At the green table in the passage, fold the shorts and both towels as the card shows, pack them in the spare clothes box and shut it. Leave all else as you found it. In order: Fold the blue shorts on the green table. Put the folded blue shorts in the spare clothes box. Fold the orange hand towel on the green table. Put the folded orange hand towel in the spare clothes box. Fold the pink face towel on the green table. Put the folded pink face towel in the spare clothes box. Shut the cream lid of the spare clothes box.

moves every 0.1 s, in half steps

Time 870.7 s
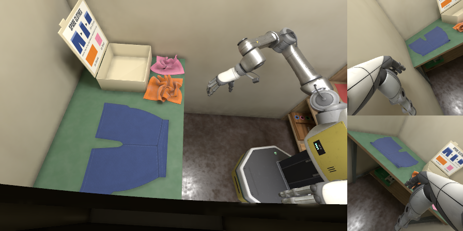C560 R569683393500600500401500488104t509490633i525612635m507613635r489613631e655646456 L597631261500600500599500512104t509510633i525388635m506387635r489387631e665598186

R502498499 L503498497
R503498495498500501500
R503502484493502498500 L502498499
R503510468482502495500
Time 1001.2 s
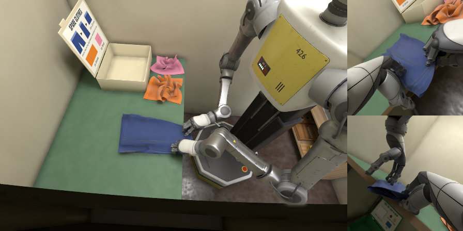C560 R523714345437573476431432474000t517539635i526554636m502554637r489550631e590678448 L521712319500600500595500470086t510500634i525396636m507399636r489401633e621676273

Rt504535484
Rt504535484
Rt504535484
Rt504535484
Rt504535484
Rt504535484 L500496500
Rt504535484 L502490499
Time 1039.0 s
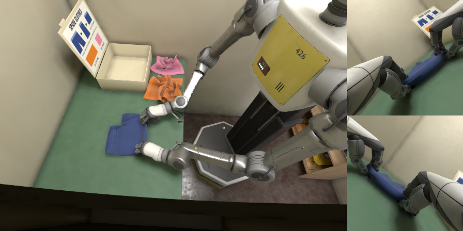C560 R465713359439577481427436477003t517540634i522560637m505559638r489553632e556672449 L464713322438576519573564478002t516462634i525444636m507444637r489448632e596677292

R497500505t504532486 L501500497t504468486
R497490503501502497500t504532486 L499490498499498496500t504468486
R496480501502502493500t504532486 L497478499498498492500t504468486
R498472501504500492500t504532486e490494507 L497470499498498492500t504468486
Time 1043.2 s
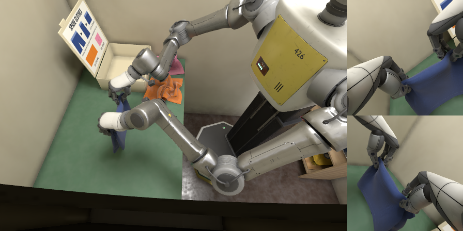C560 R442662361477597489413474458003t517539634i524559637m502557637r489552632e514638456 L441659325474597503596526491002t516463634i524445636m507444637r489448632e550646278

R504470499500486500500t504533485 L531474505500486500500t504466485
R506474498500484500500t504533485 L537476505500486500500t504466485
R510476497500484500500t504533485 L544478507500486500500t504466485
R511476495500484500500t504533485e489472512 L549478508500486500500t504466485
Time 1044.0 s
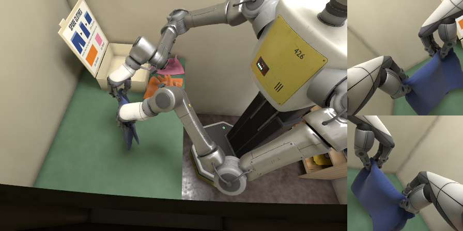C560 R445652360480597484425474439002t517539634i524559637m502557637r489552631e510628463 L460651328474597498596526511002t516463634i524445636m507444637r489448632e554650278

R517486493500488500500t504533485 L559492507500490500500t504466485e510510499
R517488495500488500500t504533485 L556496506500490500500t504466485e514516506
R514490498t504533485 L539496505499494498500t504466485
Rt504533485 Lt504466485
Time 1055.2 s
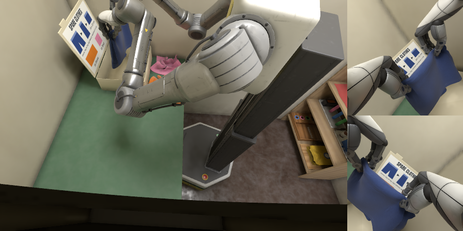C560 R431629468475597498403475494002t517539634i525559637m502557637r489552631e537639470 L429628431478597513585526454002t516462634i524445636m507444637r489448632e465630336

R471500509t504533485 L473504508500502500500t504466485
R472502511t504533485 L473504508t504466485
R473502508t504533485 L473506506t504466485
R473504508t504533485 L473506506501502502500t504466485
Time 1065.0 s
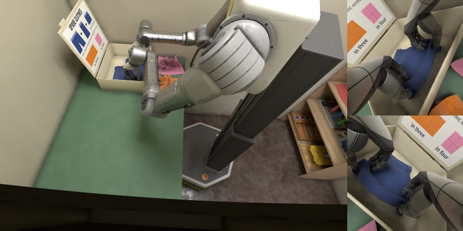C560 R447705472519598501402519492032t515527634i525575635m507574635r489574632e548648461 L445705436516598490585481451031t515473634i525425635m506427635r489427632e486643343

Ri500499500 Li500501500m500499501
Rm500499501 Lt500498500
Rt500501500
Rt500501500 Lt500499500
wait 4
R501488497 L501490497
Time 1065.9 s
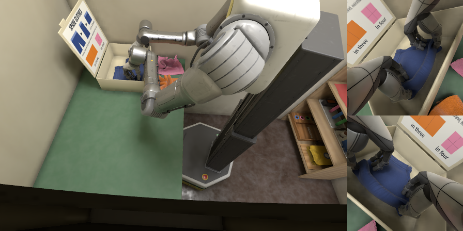C560 R447705472519598501402519492031t515527634i524574635m507574636r489574631e548648461 L445705436516598490585481451031t515473634i525426635m506426636r489426632e486643343

R499480498501500502500 L499482498501500502500
R499478498 L499476498
R501476497501500502500 L501476496501500502500
R501474497499500503500 L501474496503500503500
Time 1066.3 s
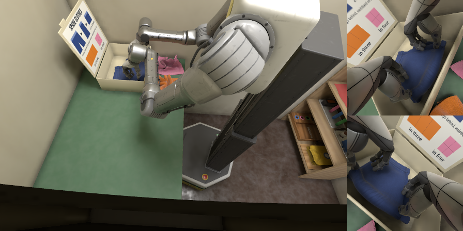C560 R447701472518598502402518492031t515527634i524574635m507574636r489574631e548648462 L445701436515598491585482450030t515473634i525426635m506426636r489426632e486643343

R499474498499500503500 L499474496
R499472498501500504500 L498472494501500502500
R499472498501500504500 L498470494501500504500e487494493
R499472498500500506500 L501470496504498505500
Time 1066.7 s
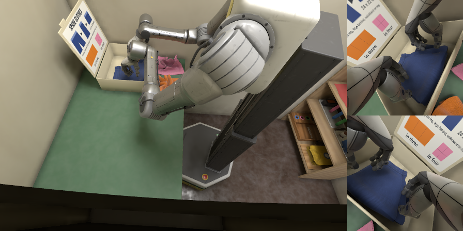C560 R446696472515599502402515492031t515527634i524574635m507574636r489574631e549647463 L445696435513599492585484450030t515473634i525426635m506426636r489426632e484643341

R499470498499502509500 L500470494504498507500
R501468497499502509500 L500470492504498507500
R501468496500502508500 L500470492504498507500
R500470494500502508500 L499472490502496508500
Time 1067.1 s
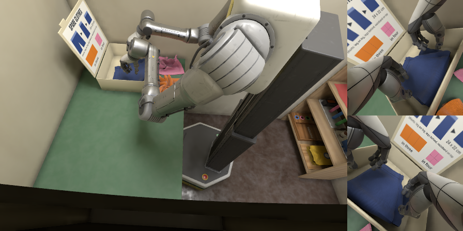C560 R446689472509600501401509493031t515527634i524574635m507574636r489574631e552648463 L444688434508600496587491451030t515473634i525426635m506426636r489426632e484644338

R500470494500500508500 L501472489502496508500
R499472496500500508500 L501472489504498507500
R499472496498502507500 L498472488504498507500
R500472494498502507500 L498474488504498507500
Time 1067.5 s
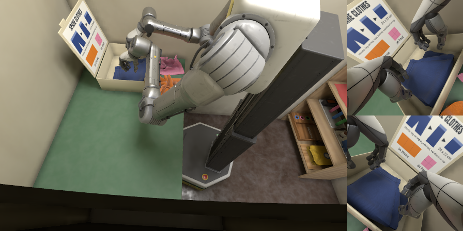C560 R445683471503600500400503494031t515527634i524574635m507574636r489574631e553649463 L443683432502600499588497453030t515473634i525426635m506426636r489426632e485644335

R500472492500500508500 L498474488504498507500
R500476494500500508500 L500476487504498505500
R500476494500502506500 L501478489502498506500
R500478494499502504500 L501480489502498506500e491498492
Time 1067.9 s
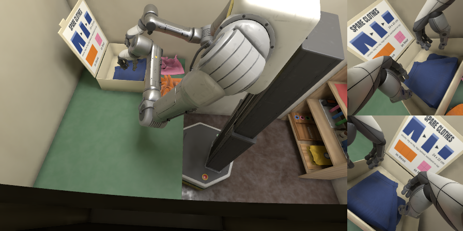C560 R445678470497600500400497495031t515527634i524574635m507574636r489574631e555649462 L443678430497600501589503455030t515473634i525426635m506426636r489426632e485645333

R500480494499500504500 L501482489503498503500
L500488492
R501494497501500502500 L501494496501500502500
hold
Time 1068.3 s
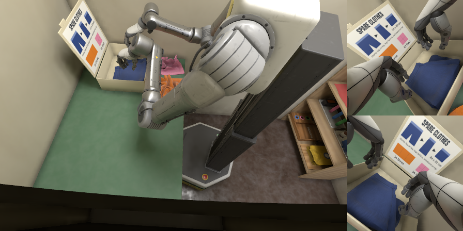C560 R444675470495600500400495495031t515527634i524574635m507574636r489574631e555650462 L443675429495600503589505455030t515473634i525426635m506426636r489426632e484645331

hold
hold
hold
R499500498
hold
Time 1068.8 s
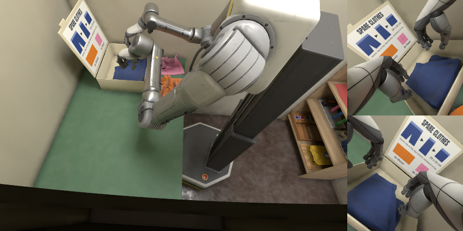C560 R444675470495600500400495495031t515527634i524574635m507574636r489574631e555650462 L443675429495600503589506455030t515473634i525426635m506426636r489426632e484645331

hold
hold
B498499501
B491497502
B481494504
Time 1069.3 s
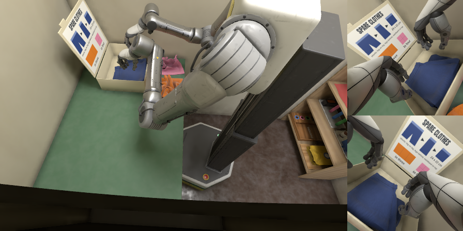C560 R445676469495600500400495495031t515527634i524574635m507574636r489574631e556650462 L444676429495600502589505456030t515473634i525426635m506426636r489426632e486645331

B471490507
L510494497 B462486509
B454484511
B448482512
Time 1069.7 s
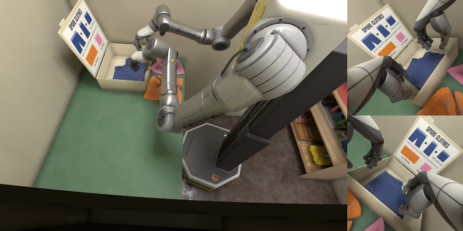C560 R462675464495600500400495492031t515527634i524574635m507574636r489574631e571650461 L462675424495600502591506458030t515473634i525426635m506426636r489426632e504645328

B443480514
B439478515
B437477515
B438478515
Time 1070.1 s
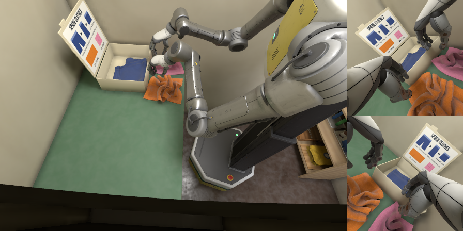C560 R483675459495600500401495488031t515527634i524574635m507574636r489574631e594650459 L484675418495600502592506462030t515473634i525426635m506426636r489426632e533645324

B439478514
B442479513
B446481513
B453484512
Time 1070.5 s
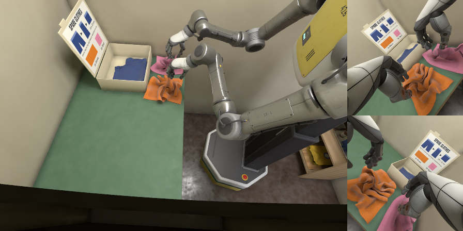C560 R509675454495600499402495483031t515527634i524574635m507574636r489574631e617649459 L512675413495600502594506466030t515473634i525426635m506426636r489426632e562645321

B460486510
B468489507
B478492505
B488496503
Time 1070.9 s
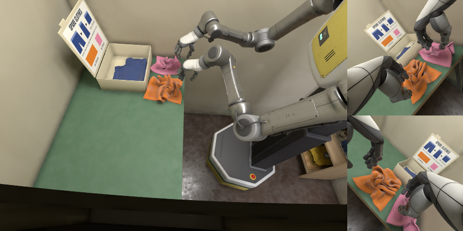C560 R520675452494600499402494481031t515527634i524574635m507574636r489574631e630649460 L524675411494600502595506468030t515473634i525426635m506426636r489426632e578645320

hold
hold
hold
hold
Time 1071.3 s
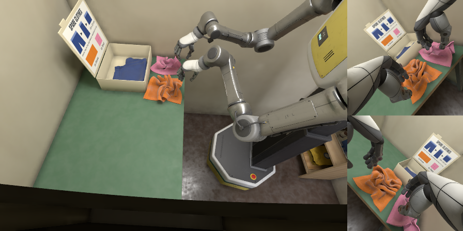C560 R519676452495600499402495481031t515527634i524574635m507574636r489574631e631649459 L524676411495600502595505468030t515473634i525426635m506426636r489426632e579645320

hold
hold
hold
hold
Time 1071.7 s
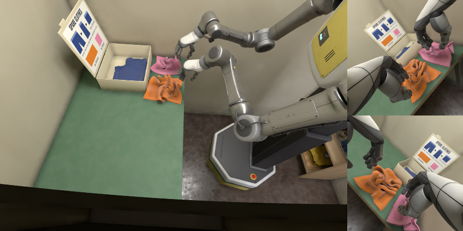C560 R520675452495600499402495481031t515527634i524574635m507574636r489574631e631650460 L524675411495600502595506468030t515473634i525426635m506426636r489426632e579645320

hold
hold
R500508492t499497500i500503500m500503499r500504500 L493508492t499503500i500497500m500497500r500496500
R496520487499502498500t499495500i500505500m500505499r500506500 L485518486499500498500t499505500i500495500m500495500r500494500
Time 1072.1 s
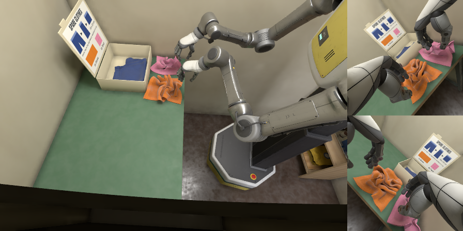C560 R520677451495600499402495481033t515526634i525575635m507575635r489576631e631650459 L523677410495600502595505468033t515474634i525425635m506424636r489424632e579645320

R493528483m500505500r500505500 L480524483
R491530484502502499500 L478528482
R491532484501502497500 L479532481499498498500
R491532484501502497500 L480532483
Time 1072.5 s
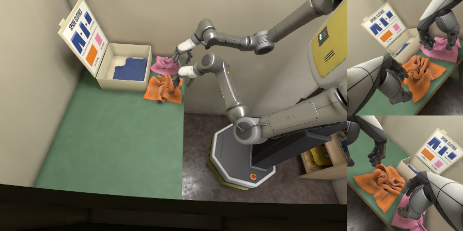C560 R518684448497600499401497483040t514523634i525579635m507579635r489580631e629650456 L518684407497600501595503469040t514477634i525421635m506421636r489420632e579645317

R491534486501504497500 L480534483499500498500
R493536485 L481536485499500498500
R493538485500502500500 L483538486
R494540487501502497500e491498497 L485538486499498498500
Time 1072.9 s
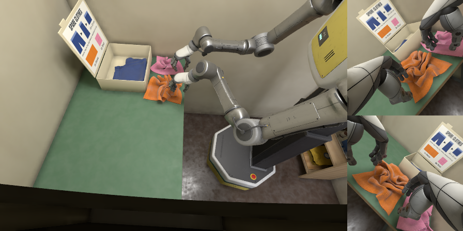C560 R516693445499600500401499485041t514522634i525579635m507579635r489580631e628651452 L514692404498600500595502469040t514477634i525421635m506421636r489420632e579645316

R494540487501504497500e488492510 L488538487
R493538492 L489540491499500498500
R496538495500502500500 L493540492e494498502
R498536492 L496538493
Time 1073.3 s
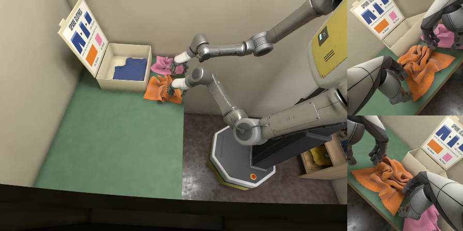C560 R514702443500600500401500487041t514522634i525579635m507579635r489580631e626650452 L511701402500600499595500469040t514477634i525421635m506421636r489420632e578645316

R498534492 L496536493
R498532494 L496534495
R499530496e489492505 L499532496
R499526496e489490518 L499530496
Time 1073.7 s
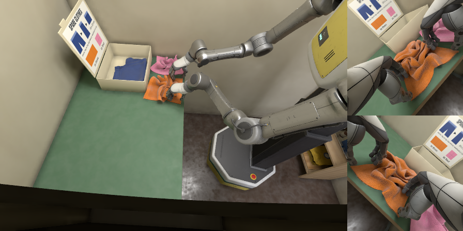C560 R513709442500600500401500487041t514522634i525579635m507579635r489580631e625650451 L511708401500600500595500469040t514477634i525421635m506421636r489420632e580645318

R500514500e490492514 L499516498
hold
hold
L503498497
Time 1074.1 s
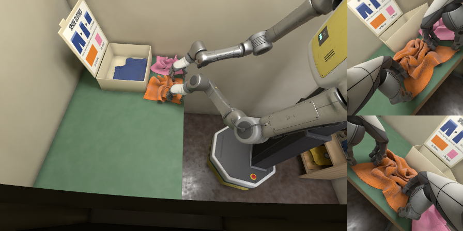C560 R513711442500600500401500487041t514522634i525579635m507579635r489580631e625649453 L510711401500600500595500469040t514477634i525421635m506421636r489420632e580646318

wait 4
R502498499
hold
hold
R502502499 L502502499
R502506499 L502506499
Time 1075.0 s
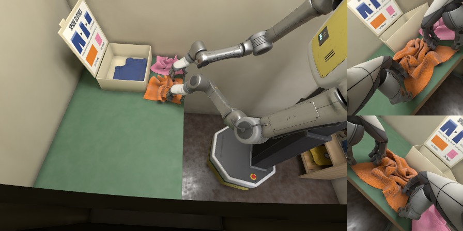C560 R513711443500600500401500487041t514522634i525579635m507579635r489580631e625649453 L510711401500600500595500469040t514477634i525421635m506421636r489420632e580646318

R501508497 L502508499
R501508497 L501508497
R502508499 L502508499
R502508499 L502510499
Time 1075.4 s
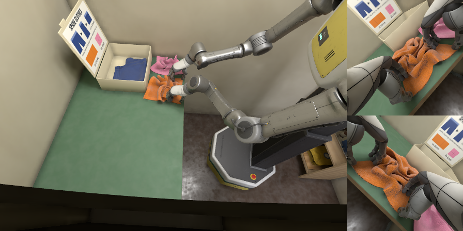C560 R513713443500600500401500487041t514522634i525579635m507579635r489580631e624649452 L510713401500600500595500470040t514477634i525421635m506421636r489420632e580646319

R502508499 L502508499
R502508499 L502506499
hold
L501504497
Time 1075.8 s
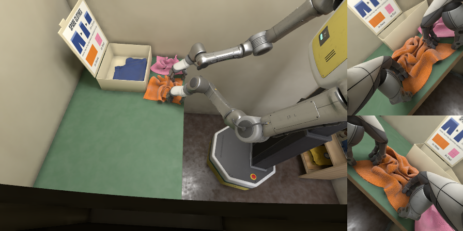C560 R513714443499600500401499487041t514522634i524579635m507579635r489580631e624649452 L510714401499600500595501469040t514477634i525421635m506421635r489420632e581646320

Lt500501500
hold
Rt500502500m500499500r500499500 Lt500498500i500501500m500502499r500503500
R502504499t501505500i500496500m500495500r500495500 Lt501495500i500504500m500505500r500506500
hold
Rt501505500r500495500 Li500504500m500504500r500506500
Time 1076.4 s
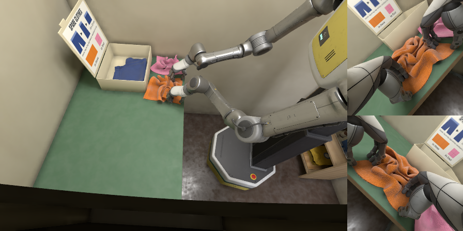C560 R513714443499600500401499487035t514524634i524577635m507575635r489575631e624649452 L510714401499600500595500469035t514475634i525423635m506424635r489426632e581646319

R504504499t501505500i500496500m500495500r500495500 Lt501495500i500505500m500505500r500506500
Ri500496500r500495500 Li500505500m500505500r500506500
Rt501505500i500496500m500495500r500495500 Lt501495500i500505500m500505500r500506499
Rt501505500i500495500m500495500r500495500 Lt501494500i500506500m500505500r500506499
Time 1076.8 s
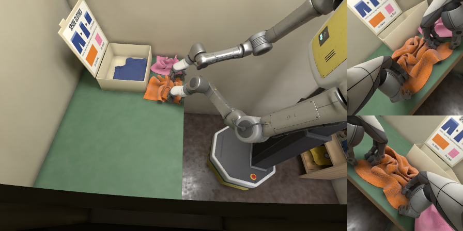C560 R513714442499600500401499487029t515528634i525574635m507571635r489570631e624649452 L510714401499600500595501469029t515473635i525427636m506429635r489433631e581646319

Rt501505500i500495500m500495500r500495500 Lt501494500i500506500m500505500r500506500
Rt501505500i500495500m500495500r500495500 Lt501494500i500506500m500505500
Rt501505500i500494500m500495500r500495500 Lt501493500i500507500m500506500r500505500
Rt501506500i500494500m500495500r500495500 Lt501493500i500507500m500506500r500506500
